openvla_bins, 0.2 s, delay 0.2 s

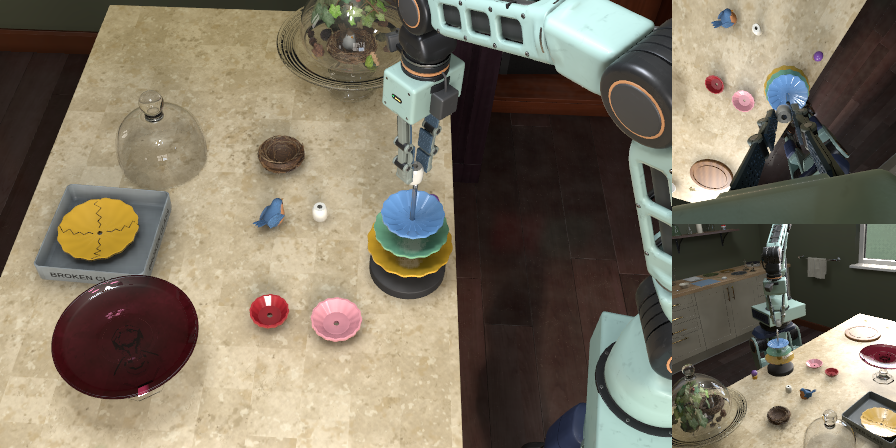R 116 -89 1219, 0 64 76, 77 -49 41, 26. Base. Camera 1143, 0 -64 -77

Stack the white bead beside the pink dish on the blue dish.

129 128 130 128 128 128 36 128 128 128
